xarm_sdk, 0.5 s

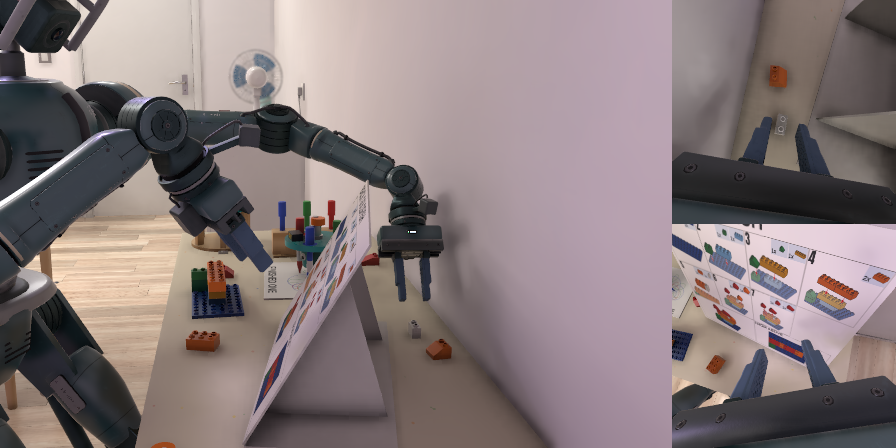R 485 -131 226, 36 45 -82, 78 -62 0, 45. L 639 221 71, 22 -53 -82, -92 -39 0, 32. Base. Camera 820 -894 473, -27 93 -24, 96 28 2
right.set_servo_cartesian([485.2, -131.1, 225.5, -179.8, -35.3, 51.4])
right.set_gripper_position(344)
left.set_servo_cartesian([638.5, 221.3, 71.0, 179.7, -34.9, -67.1])
left.set_gripper_position(244)
base.move(0.0, 0.0, 0.0)

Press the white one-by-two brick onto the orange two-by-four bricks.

left.set_servo_cartesian([641.9, 210.2, 29.3, 179.6, -34.9, -66.6])
